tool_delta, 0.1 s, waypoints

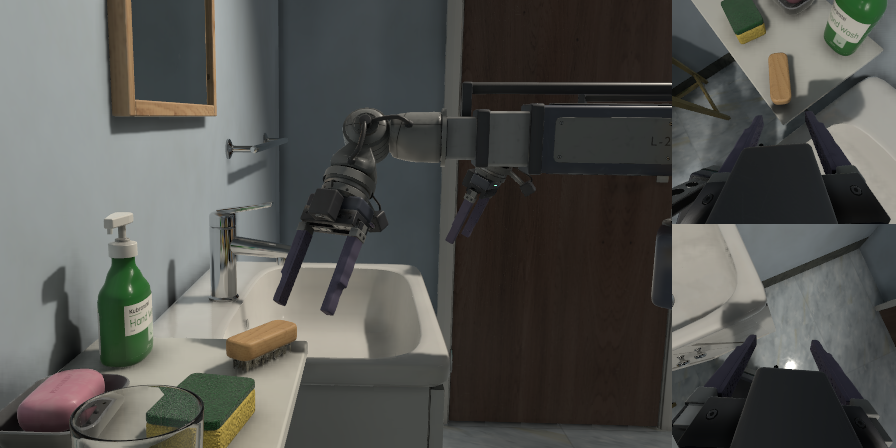R 263 242 1374, -36 91 22, 53 0 85, 80. L -36 221 785, -33 82 -48, -82 0 57, 62. Camera 1152, 0 16 99, 100 -1 0

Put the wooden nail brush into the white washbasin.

R500500500500499501500 L524499530500499500500
